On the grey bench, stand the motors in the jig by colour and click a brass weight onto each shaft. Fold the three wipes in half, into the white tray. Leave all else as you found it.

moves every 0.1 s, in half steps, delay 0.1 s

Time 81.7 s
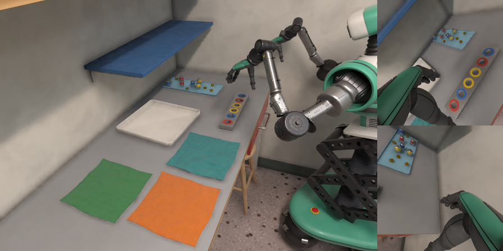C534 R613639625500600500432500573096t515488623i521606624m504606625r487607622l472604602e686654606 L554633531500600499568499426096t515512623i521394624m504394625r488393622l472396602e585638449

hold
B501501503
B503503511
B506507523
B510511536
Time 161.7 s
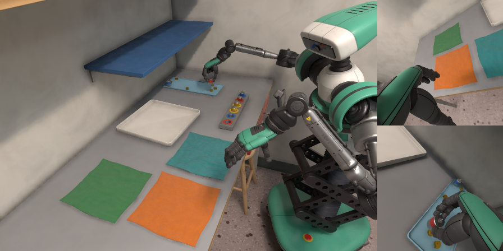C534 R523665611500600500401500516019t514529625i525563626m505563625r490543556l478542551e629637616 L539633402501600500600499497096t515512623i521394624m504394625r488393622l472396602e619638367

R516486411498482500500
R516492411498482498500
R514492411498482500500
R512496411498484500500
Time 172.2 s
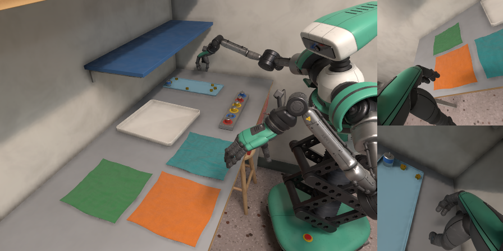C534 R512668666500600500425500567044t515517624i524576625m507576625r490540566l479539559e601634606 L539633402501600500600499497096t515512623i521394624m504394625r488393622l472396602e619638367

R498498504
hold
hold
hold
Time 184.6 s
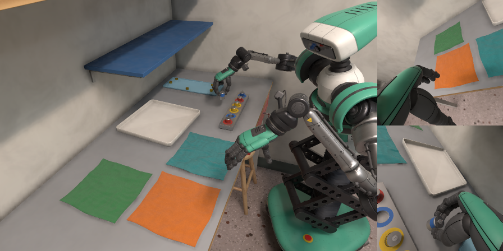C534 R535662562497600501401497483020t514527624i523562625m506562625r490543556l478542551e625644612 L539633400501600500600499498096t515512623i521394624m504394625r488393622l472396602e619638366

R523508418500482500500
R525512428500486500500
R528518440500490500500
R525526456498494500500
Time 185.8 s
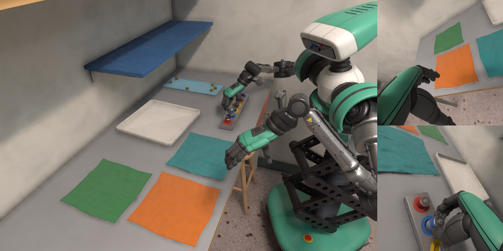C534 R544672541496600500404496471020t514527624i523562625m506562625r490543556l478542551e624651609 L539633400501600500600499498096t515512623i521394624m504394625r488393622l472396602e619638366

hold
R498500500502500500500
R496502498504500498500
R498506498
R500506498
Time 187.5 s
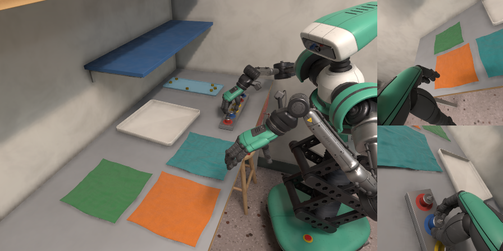C534 R543677541497600501404498471020t515527624i524562625m507561625r490543556l478542551e624653608 L539633400501600500600499498096t515512623i521394624m504394625r488393622l472396602e619638366

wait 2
Rt500510498i499496499m499494498
Rt499500500i500499500m500499500
Rt500499500i500501500m500501500
Rt500499500i500502500m500502500
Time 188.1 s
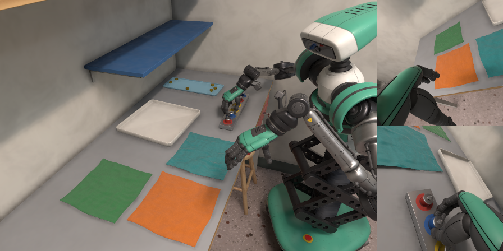C534 R543677541497600502404498471023t514525625i524563626m507562626r490543556l478542551e624653608 L539633400501600500600499498096t515512623i521394624m504394625r488393622l472396602e619638366

Rt500499500i500503500m500502500
Rt500498500i500503500m500503500
Rt500493500i500509500m500510500r500498503l500499503
Rt500491500i500511500m500512500r500497504
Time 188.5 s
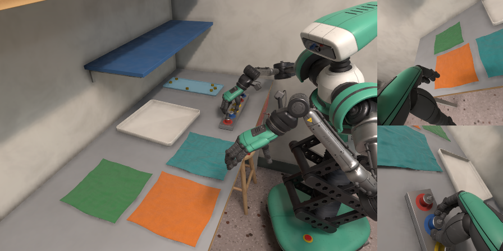C534 R543677541497600502404498471030t514522625i524568626m507567626r490543557l478542551e624653608 L539633400501600500600499498096t515512623i521394624m504394625r488393622l472396602e619638366

Rt501494500r500498507l501498506
Rl501499503
Rm499502500r500500504l500500503
Rt500501500l500500502
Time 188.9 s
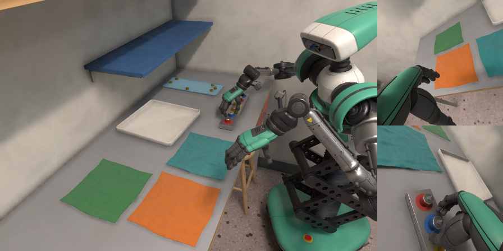C534 R543677541497600502404498471045t515516625i524576626m507577626r490540564l478540557e624653608 L539633400501600500600499498096t515512623i521394624m504394625r488393622l472396602e619638366

Rr500500502
Rr500500502
Rl501500501
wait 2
R500492500l500499501 L499502508502504500500
R500484500 L495506520506508500500
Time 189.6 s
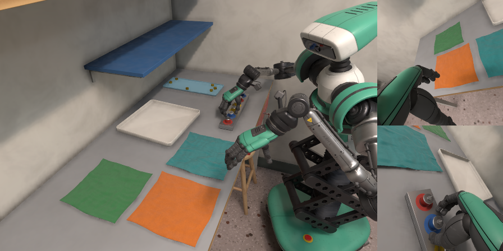C534 R543676541497600502404498471045t515517625i524576626m506577626r490540566l479540559e624653608 L539633400501600500600499497096t515512623i521394624m504394625r488393622l472396602e619638366

R500472502 L490510535510514499500
R499466508500502500500 L485514547512518499500
R495460520500504500500 L482518559516524499500
R492462533500508500500 L480522567520526499500
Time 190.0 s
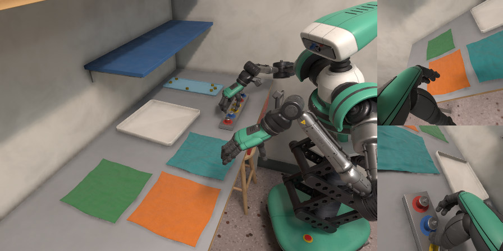C534 R543670543497600501404498472045t515517625i524576626m506577626r490540566l478539560e622651609 L536636410502600508599499485096t515512623i521394624m504394625r488393622l472396602e615641368

R489470551500514500500 L479524572522528499500
R486480565500518498500 L479524574522530499500
R483488579500520498500 L479526576522530499500
R482494587500522498500 L477526576520530499500
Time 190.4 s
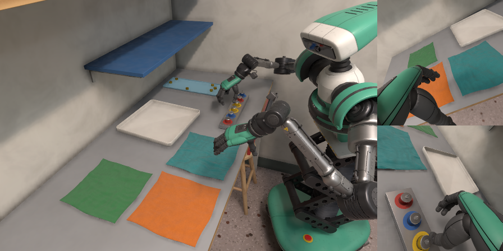C534 R540666555498600502402499483045t515517625i524576626m506577626r490540566l478539560e626645612 L531641425506597522594502465096t515512623i521394624m504394625r488393622l472396602e608648373

R480496591498524500500 L477524576520530499500
R480496591498524500500 L477524576522530499500
R480498593500524500500 L477526576522530499500
R480500591500524500500 L477526574522530499500
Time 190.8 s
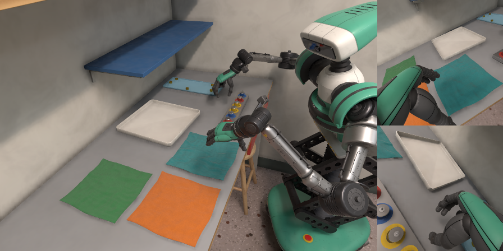C534 R536665574499600500400499499045t515517625i524576626m506577626r490540566l478539560e632639615 L527646441514593534584507446096t515512623i521394624m504394625r488393622l472396602e600654381

R478504592500526500500 L477524574522530499500
R478506594500526500500 L477526576522528499500
R478508594502526500500 L477526576520528499500
R480510593502526500500 L477526576520530499500
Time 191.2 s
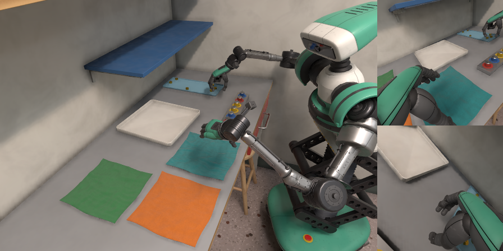C534 R531667593500600500401500517045t515517625i524576626m506577626r490540566l478539560e634639615 L522652456523587543571515432096t515512623i521394624m504394625r488393622l472396602e592659392

R480510591502528500500 L475524576522530501500
R482512589500528500500 L475526576522528499500
R481514585500526502500 L477526574520528499500
R483516579502524502500 L478524570518526499500
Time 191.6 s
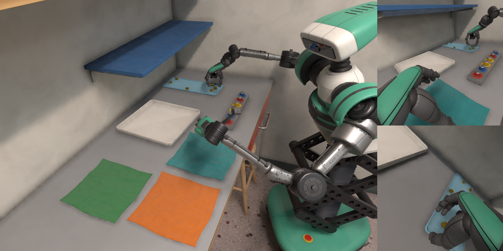C534 R527670611500600499406500535045t515517625i524576626m506577626r490540566l478539560e632639615 L517657472534580550556526421096t515512623i521394624m504394625r488393622l472396602e584661405

R486516565502520500500 L482520561516524501500
R491514547502514500500 L485518549514518499500
R496512528502508502500 L490512535510512499500
R497508516500504502500 L493506520506508500500
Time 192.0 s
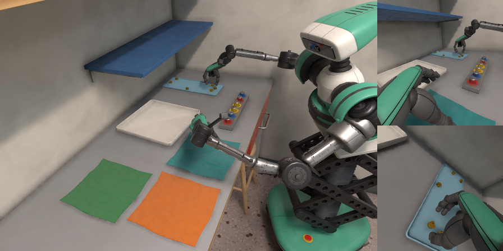C534 R525673621500600500411500545045t515517625i524576626m506577626r490540566l478539560e631640615 L514660482541575552545534417096t515512623i521394624m504394625r488393622l472396602e579660416

R498504506500502500500
L500500502
hold
hold
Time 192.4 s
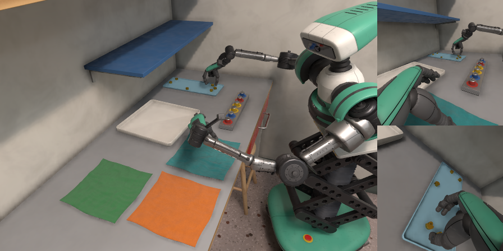C534 R524674622500600500411500546045t515517625i524576626m506577626r490540566l478539560e630640614 L514661484542574552543535417096t515512623i521394624m504394625r488393622l472396602e578659417

hold
Rt500499500i500502500m500499499
Rt500493501i498509501m499488494
Rt500483501i495519501m499476480
Rt500475499i493524499m500470462
Rt500478497i494519497m501479458
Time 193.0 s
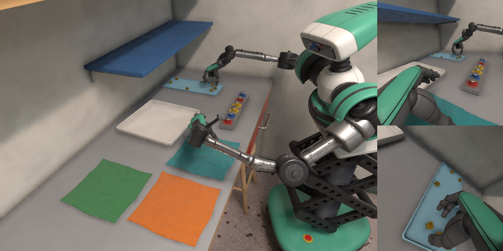C534 R524674622500600500411500546054t515506626i521591627m505558612r490540566l478539560e630640614 L514661483542574552543535417096t515512623i521394624m504394625r488393622l472396602e578659417

Ri496510497m501491474
Rm501498490
Rm500500495
hold
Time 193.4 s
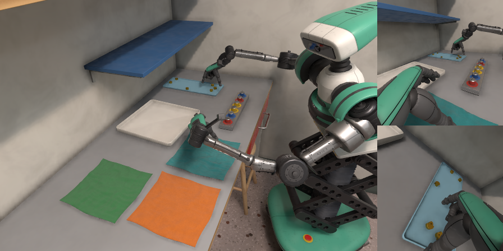C534 R524674622500600500411500546071t515488623i516605624m506543579r490540566l478539560e630640614 L514661483542574552543535417096t515512623i521394624m504394625r488393622l472396602e578659417

hold
hold
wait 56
Rt500502501i499496501
Rt500500501i499500500
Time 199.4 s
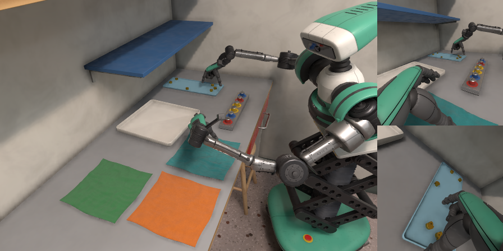C534 R524674622500600500411500546071t515488623i515604624m506544575r490540566l478539560e630640614 L514661483542574552543535417096t515512623i521394624m504394625r488393622l472396602e578659417

Rt500503501i500498501
R502500502t500501500i500501500
Rt500502501i500497501
R500502502500498500500t500503501i500495501m500500499
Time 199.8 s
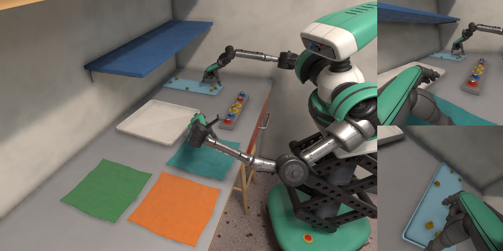C534 R525674622500600500411500546069t515490624i515603624m506544575r490540566l478539560e630640615 L514661483542574552543535417096t515512623i521394624m504394625r488393622l472396602e578659417

Rt500509503i500490503m500500497r500500498l501501498
R500502500500498500500t500504500i500497500m500500499r501500500l501500500
R500502500500498500500t500504501i500496501r500500499
Rt500497499i500502499m500500502r500500501l500500501
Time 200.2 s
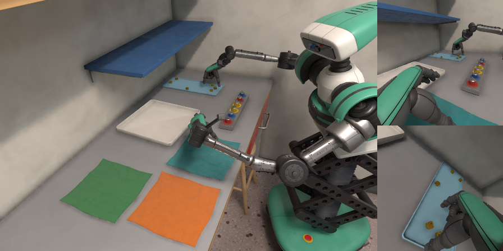C534 R524674622500600500410500544058t515496625i515596626m506544573r490540565l479539559e630640614 L514661483542574552543535417096t515512623i521394624m504394625r488393622l472396602e578659417

R500502502500498500500t500502499i500498499m500500501
Rt500501499
R502502502500496500500t500503500i500497500
R502502500t500504500i500496500
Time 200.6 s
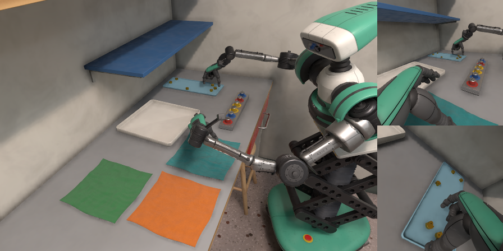C534 R524675622500600500410500543056t515498624i515594625m506544574r490540566l479539560e631641615 L514661483542574552543535417096t515512623i521394624m504394625r488393622l472396602e578659417

R502502502t500505500i500495500
R500502502500498500500i500496500
R500502502t500504500i500495500
R500502500500498500500t500504500
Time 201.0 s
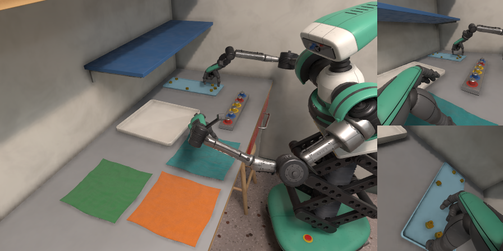C534 R524676623500600500409500541048t515503625i515588625m506544574r490540566l479539560e631641615 L514661483542574552543535417096t515512623i521394624m504394625r488393622l472396602e578659417

R500502500500498502500t500504500i500495500
R500502500t500504500i500496500
R500504500500498500500t500504500i500495500
R502504502t500504500i500496500
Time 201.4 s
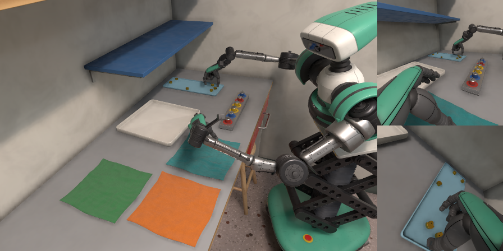C534 R524676623500600500408500540040t515508625i515583625m506544574r490540566l479539560e631641615 L514661483542574552543535417096t515512623i521394624m504394625r488393622l472396602e578659417

R502504502500498500500t500504500i500495500
R500504500500498500500t500504500
R500506500t500506500i500495500
R500508500t500504500
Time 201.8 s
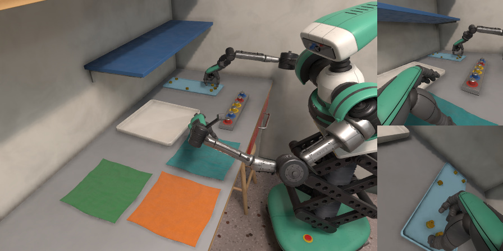C534 R524677623500600500408500539033t515513625i515577626m506544574r490540566l479539560e631641614 L514661483542574552543535417096t515512623i521394624m504394625r488393622l472396602e578659417

R502510500t500504500i500495500
R500510500t500504500
R500510500t500504500i500496500
R500508500t500504500
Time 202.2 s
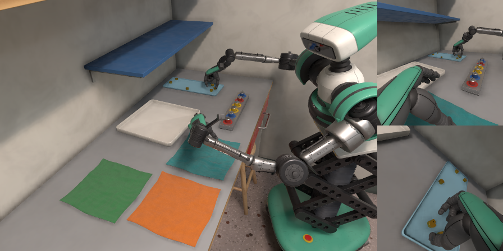C534 R524680623500600500408500539025t515518625i515573626m506544574r490540566l479539560e632642614 L514661483542574552543535417096t515512623i521394624m504394625r488393622l472396602e578659417

R500506500t500505500
R500502500t500504499i500496499
Rt501510498i501489498m500500498r500500498l500500498
Rt500501500i500499500m500500501r500499500l500499500
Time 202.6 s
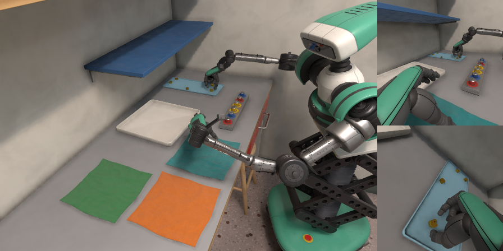C534 R524681623500600500408500539017t516524624i516568625m506544574r490540566l479539559e632642614 L514661483542574552543535417096t515512623i521394624m504394625r488393622l472396602e578659417

Rt500505499i500496499m500500499r500500499l500500499
R502500500t499497501i499506501m500500501r500500501l500500501
hold
R500500500i499504501
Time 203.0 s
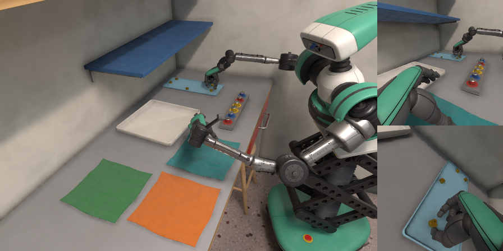C534 R525681623500600500408500539016t515525624i515569625m506544574r490540566l478539559e632642614 L514661483542574552543535417096t515512623i521394624m504394625r488393622l472396602e578659417

hold
hold
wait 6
R502504500
R502510500
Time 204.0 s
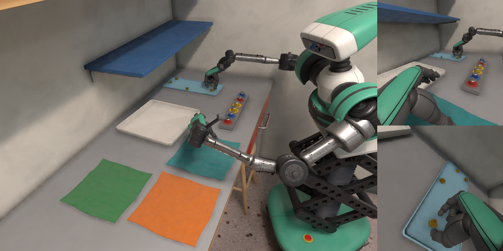C534 R525681623500600500408500539018t515524624i515570626m506543574r490540566l478539559e632642614 L514661483542574552543535417096t515512623i521394624m504394625r488393622l472396602e578659417

R502512498
R500512498
R500510500
R500508500
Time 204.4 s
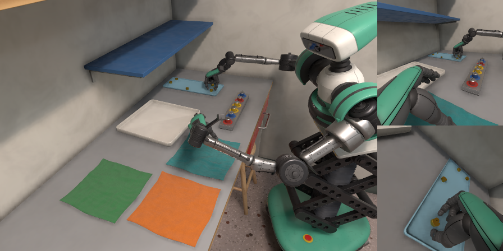C534 R525683623500600500408500539018t515524624i515570626m506543574r490540566l478539559e632643614 L514661483542574552543535417096t515512623i521394624m504394625r488393622l472396602e578659417

hold
R500502500
Rt500503500i500497500
Rt500506500i500494500
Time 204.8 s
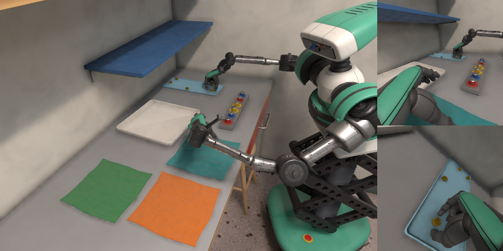C534 R525684623500600500408500539018t515524624i515570626m506543574r490540566l478539559e632644614 L514661483542574552543535417096t515512623i521394624m504394625r488393622l472396602e578659417

hold
Rt500505500i500494500
Rt500504500i501494500
Rt500504500i501494500
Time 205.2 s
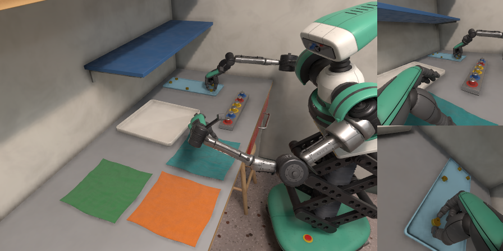C534 R525684623500600500408500539008t515530624i515563626m506543574r490540566l478539559e632644614 L514661483542574552543535417096t515512623i521394624m504394625r488393622l472396602e578659417

Rt500500499i500498499
Rt501513496i502486495m500500499r500500499l501500499
Rt503526490i504475489m500500497r500500497l501500497
Rt504534485i506468484
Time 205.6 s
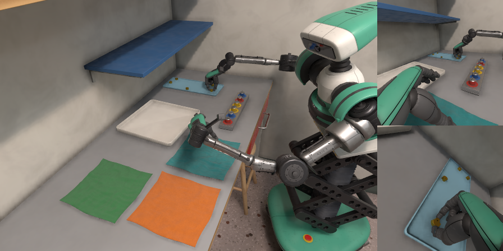C534 R525684623500600500408500539005t515531624i517560625m506544573r490540565l479539558e632644614 L514661483542574552543535417096t515512623i521394624m504394625r488393622l472396602e578659417

Rm500500497r500500497
Rt507532485i502468483m500500497r500500497l501500498
Rt510532486m500500497l501501498
Rm500500497r500500497l500501498
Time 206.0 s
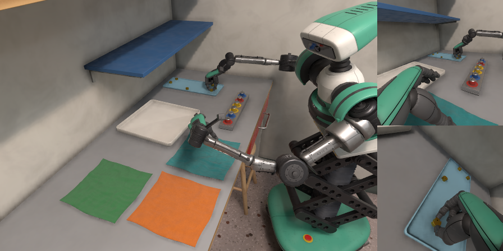C534 R525684623500600500408500539003t511533623i517560625m506544569r490540561l479539555e632644614 L514661483542574552543535417096t515512623i521394624m504394625r488393622l472396602e578659417

Rt511532485m500500497r500500497l500500498
hold
Ri505469484m500500497r500501498l500501498
R502494500
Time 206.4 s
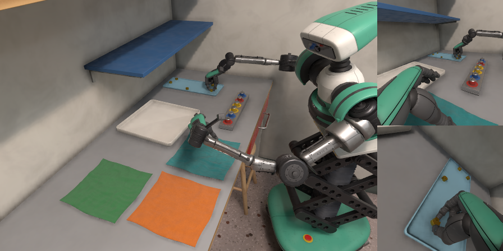C534 R525684623500600500408500539004t517533624i516559625m506544566r490540558l479540553e632644614 L514661483542574552543535417096t515512623i521394624m504394625r488393622l472396602e578659417

R502488500
R500482500t502529487i505472486m500501498r499501498l500501499
R500480498t499521492i503479491m500501498l500501498
R500478498t498514495i502486495m500501498
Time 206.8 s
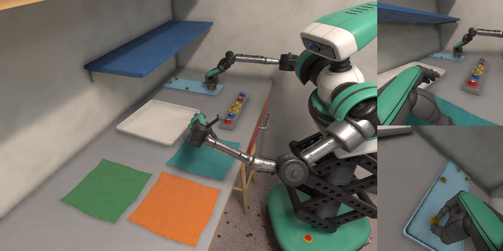C534 R525681623500600500408500539004t520533624i516560625m506545563r490541556l478542551e632643614 L514661483542574552543535417096t515512623i521394624m504394625r488393622l472396602e578659417

R500482500r500501499
Rr500502499
Rt499514496
hold
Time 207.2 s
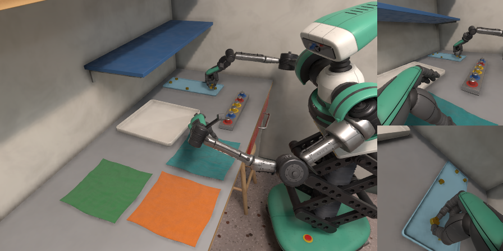C534 R525679623500600500408500539005t518532624i516560625m506545562r490543555l478542550e632642614 L514661483542574552543535417096t515512623i521394624m504394625r488393622l472396602e578659417

hold
hold
hold
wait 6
Rt499515495
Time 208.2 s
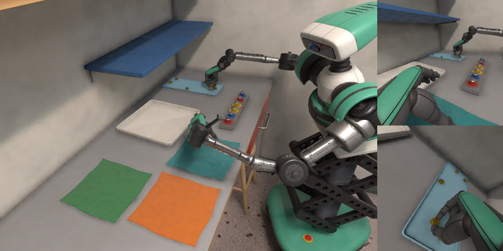C534 R525679623500600500408500539005t517532624i516560625m506545562r490543555l478542550e632642614 L514661483542574552543535417096t515512623i521394624m504394625r488393622l472396602e578659417

hold
hold
hold
hold
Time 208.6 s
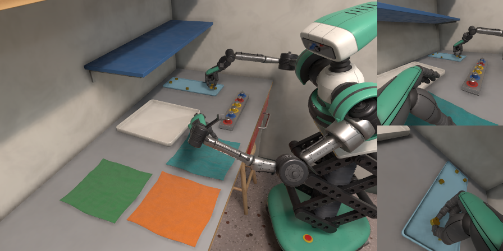C534 R525679623500600500408500539005t515532624i516560625m506545562r490543555l478542550e632642614 L514661483542574552543535417096t515512623i521394624m504394625r488393622l472396602e578659417

hold
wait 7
R504492496500496500500
R507482491500494500500
R511468485500492500500
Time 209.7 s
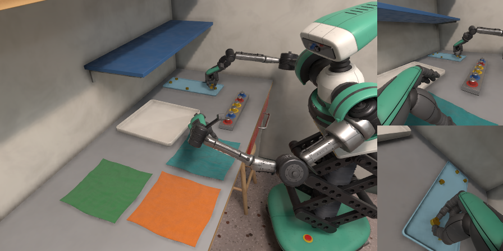C534 R525678622500600501407500537005t515532624i516560625m506545562r490543555l478542550e632641615 L514661484542574552543535417096t515512623i521394624m504394625r488393622l472396602e578659417

R515462479498490500500
R520458469498484500500
R525460458500482500500
R529468448500478500500
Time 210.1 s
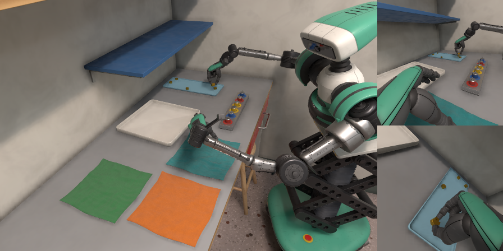C534 R529670617500600500404499528005t515532624i516560625m506545562r490543555l478542550e635639615 L514661483542574552543535417096t515512623i521394624m504394625r488393622l472396602e578659417

R532476442500478500500t501519494i503482493
R534484436498476498500t502522492i504479491
R536488434498476498500t503525490i505476489
R536490432500474500500t503528488i505473487
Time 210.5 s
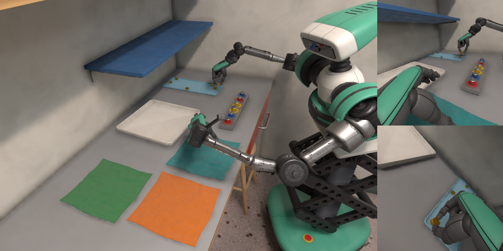C534 R536666605500600500401500513005t515533624i516560625m506545562r490543555l478542550e639645614 L514661483542574552543535417096t515512623i521394624m504394625r488393622l472396602e578659417

R538490431500474500500t504531486i506470485
R538490431500476498500t503532485i506469484
R538492431498476498500
R536492432498476500500
